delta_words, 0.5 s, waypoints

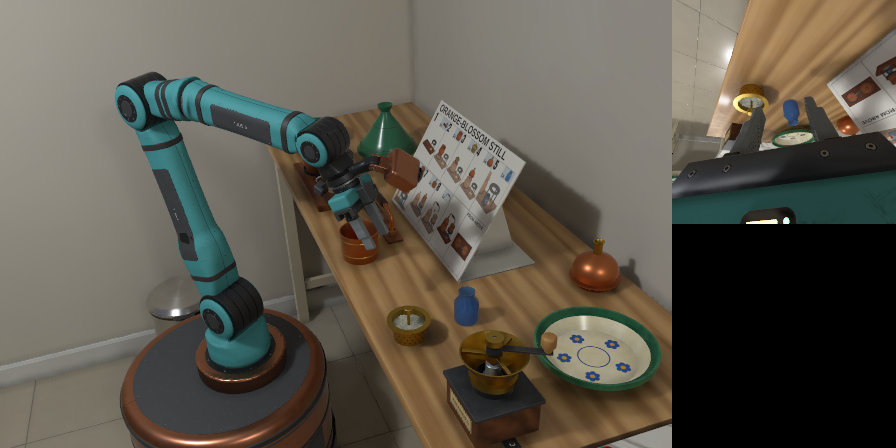R 19 716 1165, 40 89 -22, 48 0 88, 52. Camera 872, -4 50 86, 100 9 0

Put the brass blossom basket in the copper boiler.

R right 30 down 36 near 114 cw 13
